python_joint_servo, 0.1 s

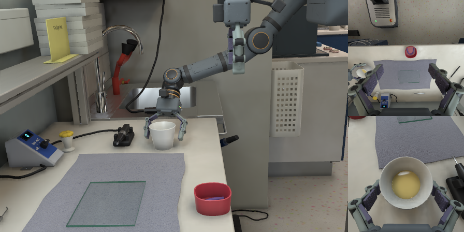R joints 35 -6 38 40 -65 92, 601 0 25, 15 66 -73, 97 -23 0, 106. L joints -13 122 124 110 -62 32, 397 340 313, 0 0 -100, 0 100 0, 106. Torso joints 872. Camera 478 1136 462, 7 -95 -30, -100 -6 -5
right.servo_j([0.613, -0.113, 0.663, 0.695, -1.141, 1.598])
right.gripper.move(0.106)
left.servo_j([-0.226, 2.131, 2.158, 1.926, -1.077, 0.561])
left.gripper.move(0.106)
torso.move(0.872)

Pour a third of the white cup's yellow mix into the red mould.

right.servo_j([0.610, -0.113, 0.669, 0.694, -1.144, 1.600])
